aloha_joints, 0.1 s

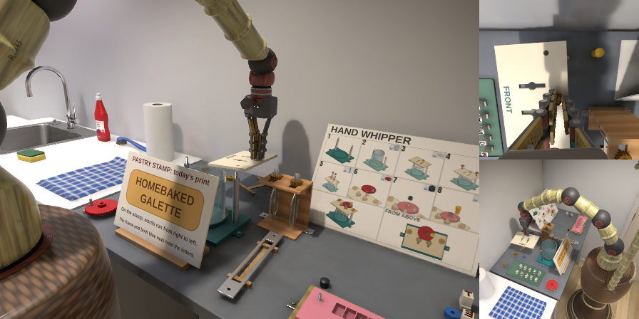R joints 4 35 20 69 0 55 -6, 740 -45 151, 0 0 -100, 4 -100 0, 9. Torso joints 339. Base. Camera -62 -515 448, 78 53 -33, 57 -82 3
[0.064, 0.618, 0.355, 1.199, -0.003, 0.961, -0.099, 0.06, 0.339, 0.000, 0.000, 0.000]

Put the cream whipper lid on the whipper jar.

[0.049, 0.472, 0.369, 1.314, -0.002, 0.987, -0.402, 0.04, 0.339, 0.000, 0.000, 0.000]
